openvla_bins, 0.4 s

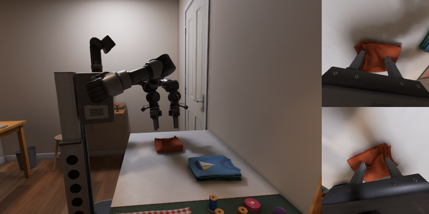R -28 140 1206, 12 99 5, 14 -7 99, 57. L 104 135 1220, 5 99 -10, 6 -11 -99, 58. Base. Camera 468, -2 -98 -18

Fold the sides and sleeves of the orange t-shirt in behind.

129 127 119 132 148 131 133 129 124 131 130 128 128 135 128 128 128
